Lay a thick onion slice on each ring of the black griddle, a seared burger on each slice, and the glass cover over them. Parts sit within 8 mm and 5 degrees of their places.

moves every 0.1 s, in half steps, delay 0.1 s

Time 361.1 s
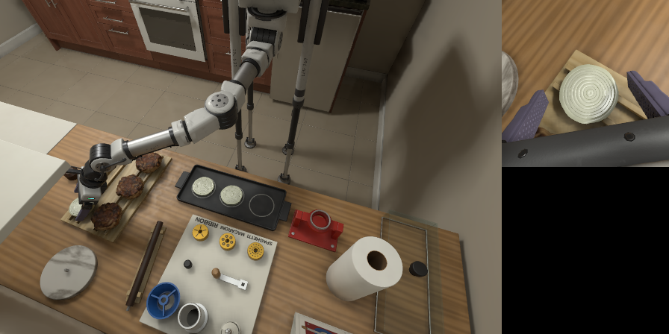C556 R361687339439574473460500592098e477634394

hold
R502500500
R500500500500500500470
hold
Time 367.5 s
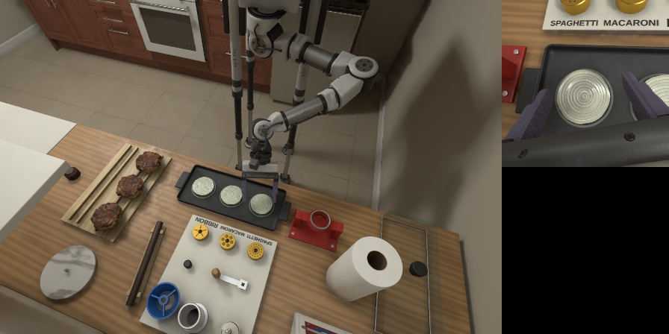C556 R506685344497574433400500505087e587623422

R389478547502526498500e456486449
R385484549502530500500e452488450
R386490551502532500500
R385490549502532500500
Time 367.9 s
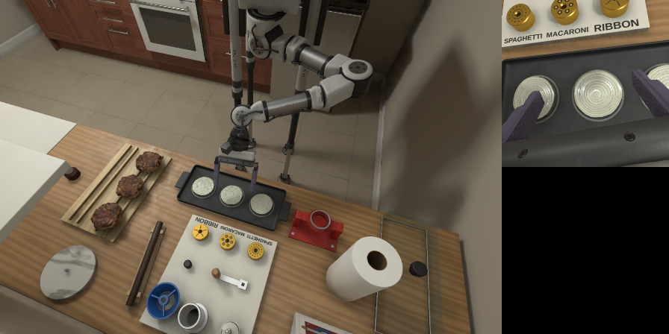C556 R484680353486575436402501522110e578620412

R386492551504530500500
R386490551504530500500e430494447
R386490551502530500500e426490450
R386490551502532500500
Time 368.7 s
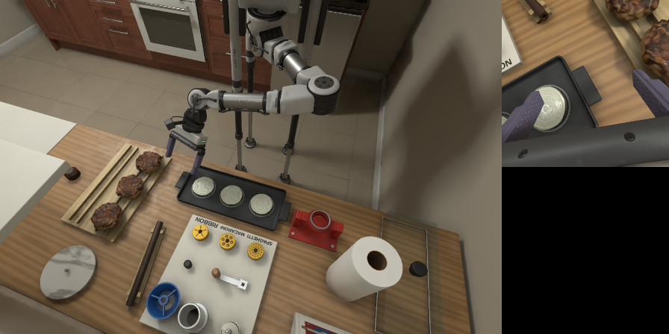C556 R438675373462577449421501561110e549619393

R391490549502526500500e404490475
R405490541502518500500
R426494534502510500500
R459494519
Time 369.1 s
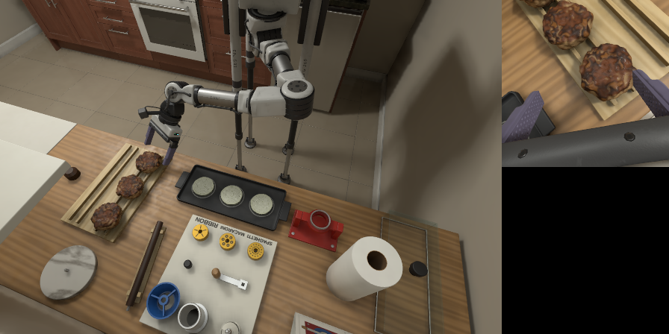C556 R416674383454578458432500574110e530618387

R485498507500502500500
hold
hold
hold
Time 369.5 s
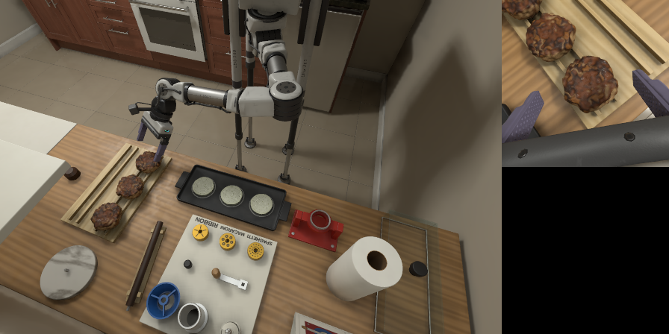C556 R411673386454579459434500575110e524618386

R494518494
R485538487
R481558483
R481560483500500502490
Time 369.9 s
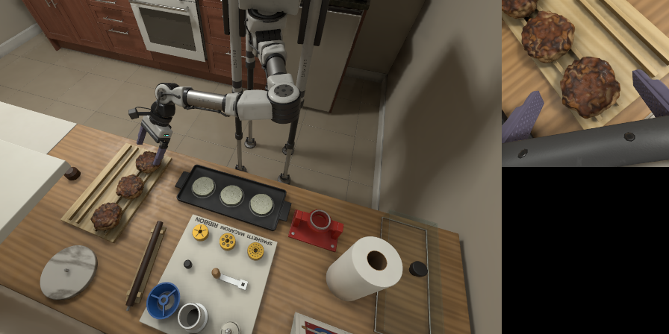C556 R409678384454579459434500575110e523620386

R485554489
R489540491
R494522496
hold
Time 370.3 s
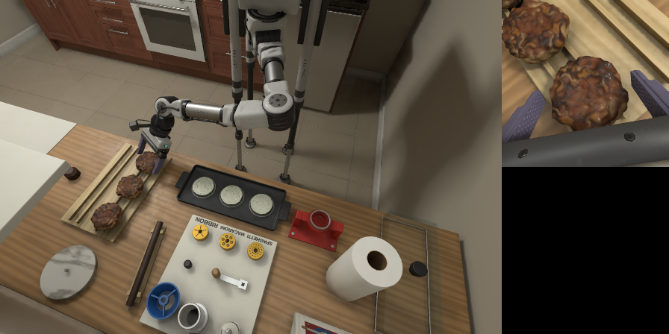C556 R406688382453578459434499575100e520627386

hold
R502498500498500500476
hold
hold
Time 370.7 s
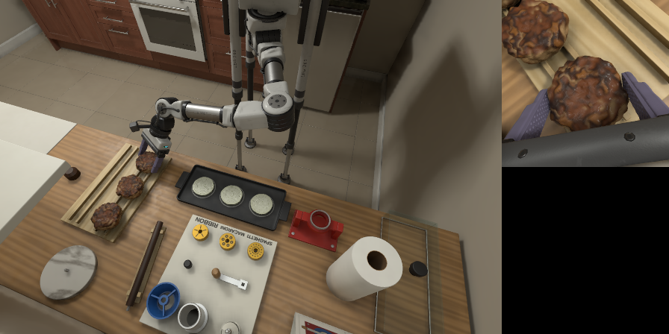C556 R406688382453578459434500575085e520628386

hold
hold
R500500500500500500496
hold
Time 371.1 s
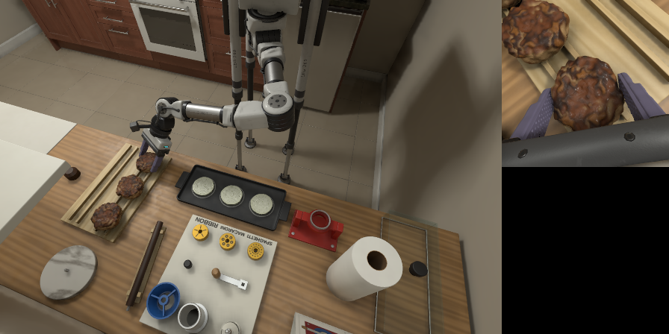C556 R406688382453578459434500575077e520628386

hold
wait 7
R508476499
R522454496500498500500
R555446488500488500500
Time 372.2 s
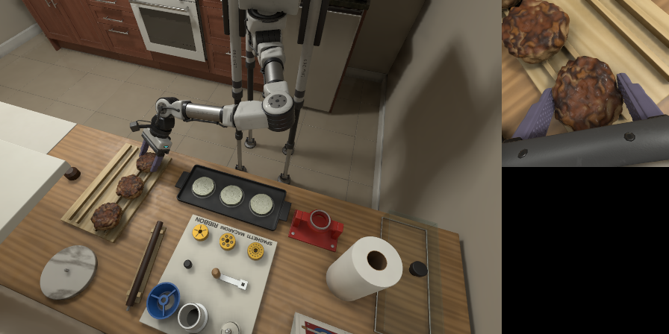C556 R406687382453578459434500575075e521627386

R587462483500476500500
R611478477500468500500e583484516
R617490477500464500500e582486520
R618498475500460500500
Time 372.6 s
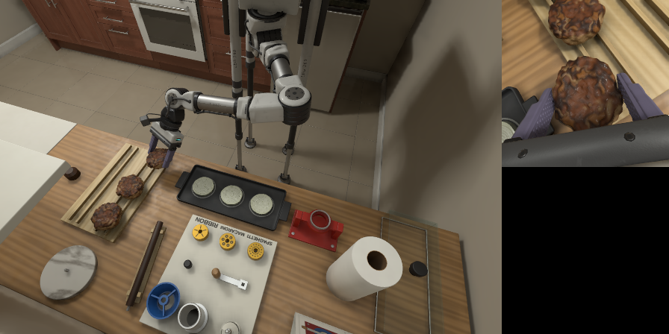C556 R422679379459578453424500566075e533622388

R618502475500460500500
R621502477500460500500
R617502479500462498500
R599500482500470498500e563492531
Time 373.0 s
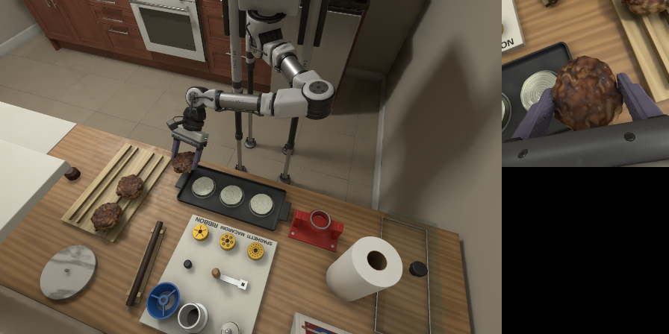C556 R445679374473578444410499543075e550622393

R577500486500480500500e552488530
R545500490e534492521
Re513498509
hold
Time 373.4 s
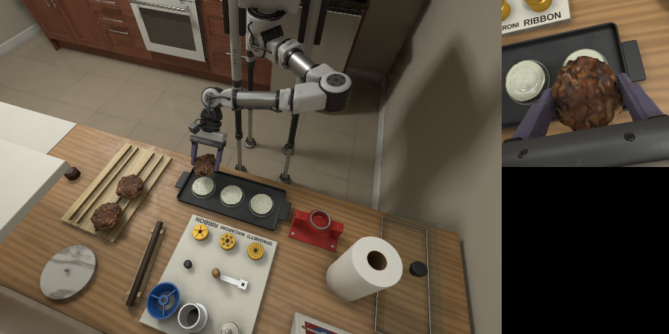C556 R462679371482578440404500529075e561621399

hold
hold
hold
R497506484
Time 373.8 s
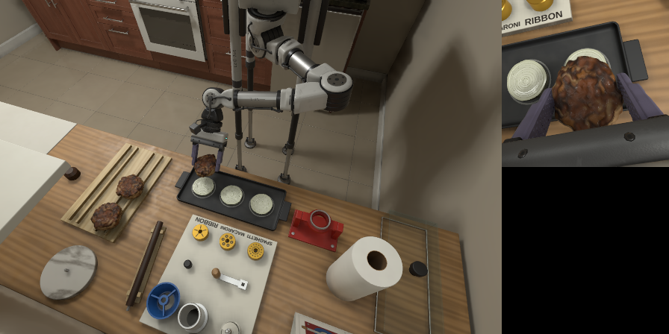C556 R462679371482578440404500529075e561620399

R491512467
R486522453
R484530449498500498500
R487538457
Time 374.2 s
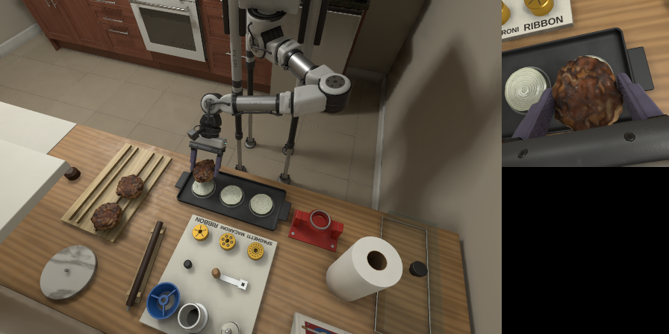C556 R460681366482578440404500529075e560622398

R492540473
R495532486
R498522494500500500524
R500510498
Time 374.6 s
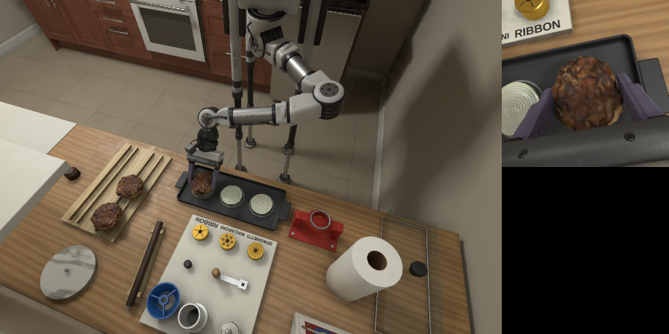C556 R458689359483578440404501529075e557627396

hold
hold
R500502500
hold
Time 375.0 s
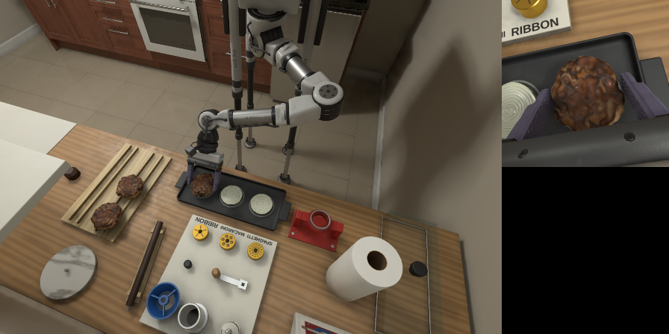C556 R458690359482578440404501529091e557627396

hold
hold
R494472500
R482446499500502500500
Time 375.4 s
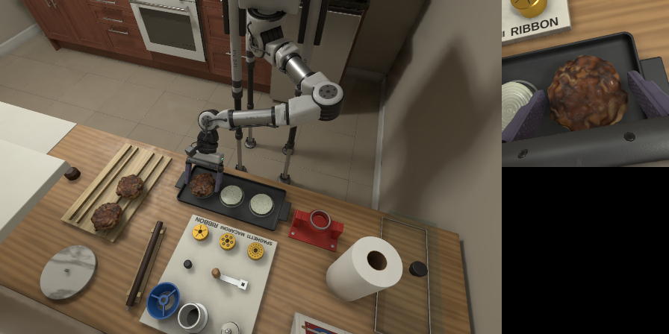C556 R458690359483578440404501529099e557628396

R446436500500510500500
R412448501500520502511e444470474
R386462501500528502500
R378474501500532502500
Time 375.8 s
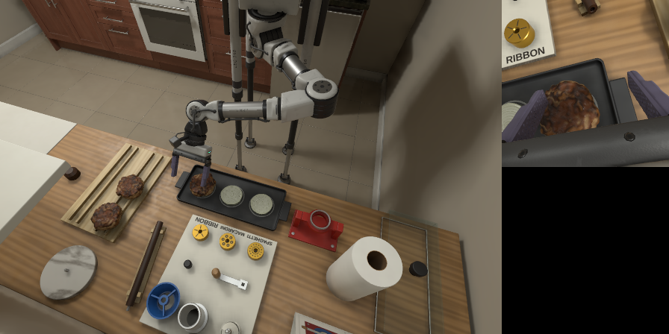C556 R446679359477578441407500537099e550622393

R376478504498534502500
R376486504498534502500
R376488504498534502500e414498481
R380488503500532502500
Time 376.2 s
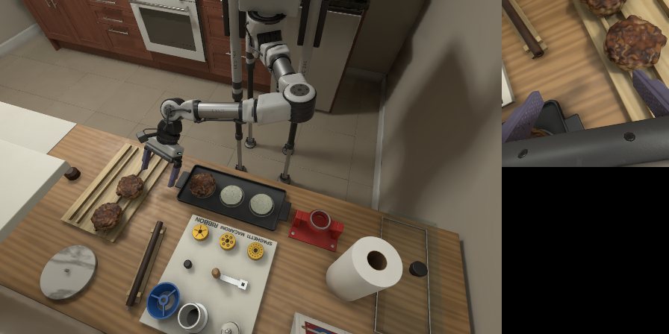C556 R421675359463577448418500558110e534621388

R396490504500524502500
R420496502500516500500
R454496500
hold
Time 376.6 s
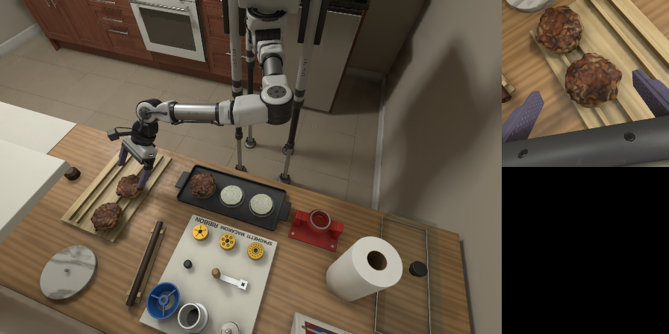C556 R401673359456577454428500569110e518621386

hold
hold
hold
hold
R487516491498490502500
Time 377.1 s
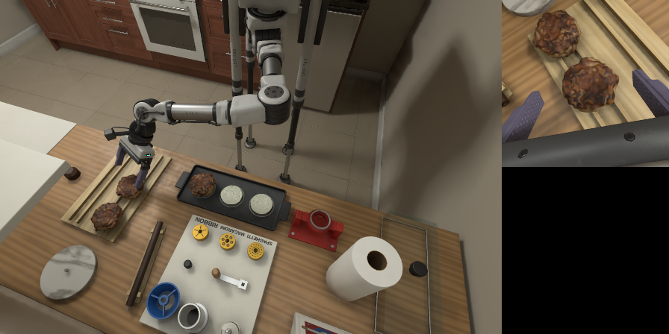C556 R401673359456577454428500569110e516621386

R476534480498478500500
R476556480500472500500
R484564481500472500490
R493558489500480500500
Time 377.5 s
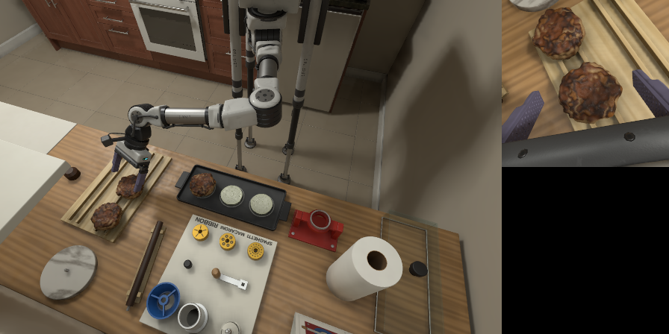C556 R397679356461577449420500560110e509624386

R495544492
R500524496
R500510498
R500500500
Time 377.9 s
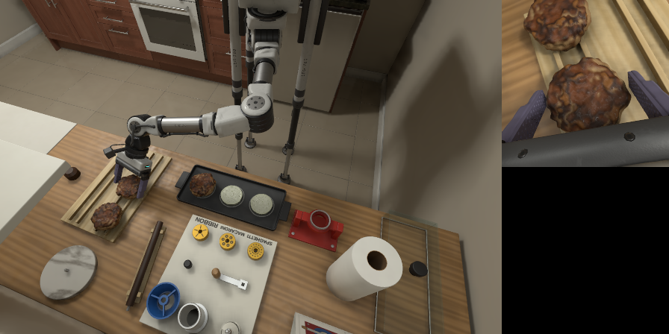C556 R396688355466577446415500553100e505630386

R500500500500500500480
hold
hold
hold
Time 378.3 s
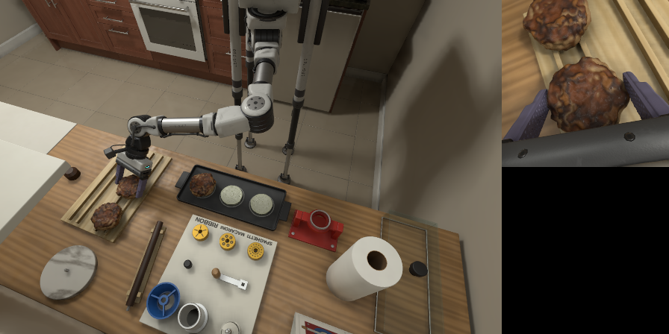C556 R396688354466577446415500553087e505630386

R500500500500500500494
hold
hold
hold
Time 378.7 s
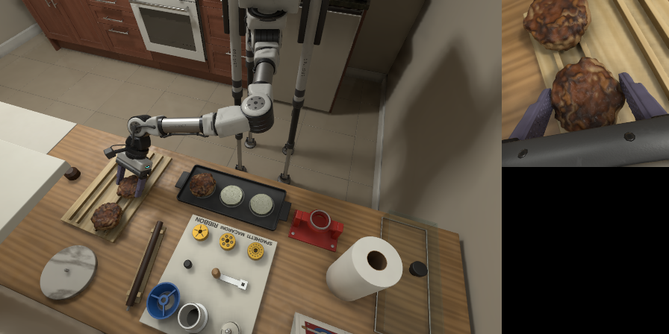C556 R396688354466577445415500553079e505630386

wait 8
R504474500
R514448501
R544430499500496500500
R578438498500492500500
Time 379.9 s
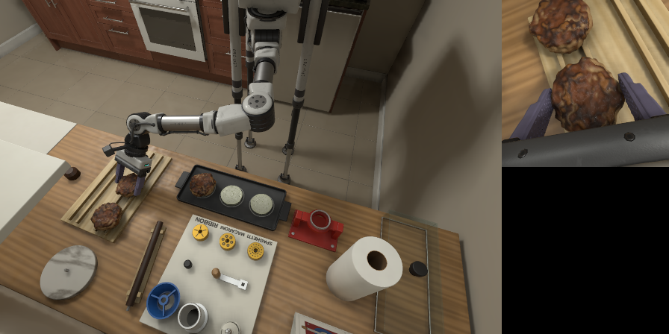C556 R397684355466577446415500553078e506627386

R604454496500488500500
R614472497500484500500
R618486497500482500500
R620494499500482500500e594484517
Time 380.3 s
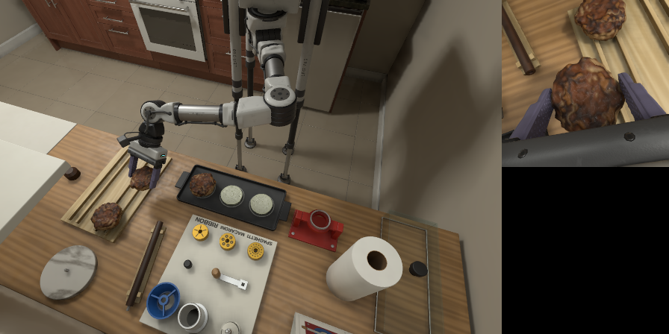C556 R416674354470577443412500547078e523622386

R622502499500482500500
R622506499500482498500
R620508497500480498500
R620508497500480500500
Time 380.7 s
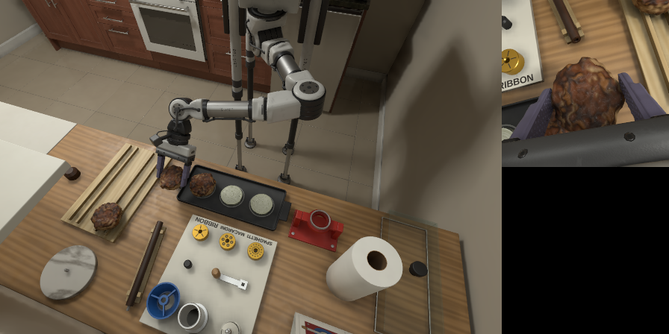C556 R440674354477576440407500535078e543620390

R620510499500482500500
R620510499500482500500
R618508499500482498500e589492555
R618508499502482500500e583490562
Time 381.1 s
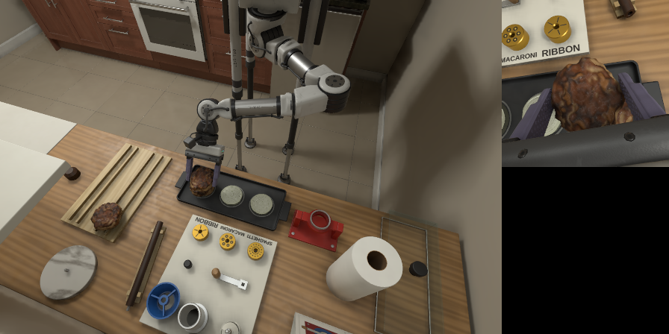C556 R464675354485576437403500523078e562621399

R620508499502482500500
R620508499500482500500
R618508499500482498500
R614508499500484498500e568494579
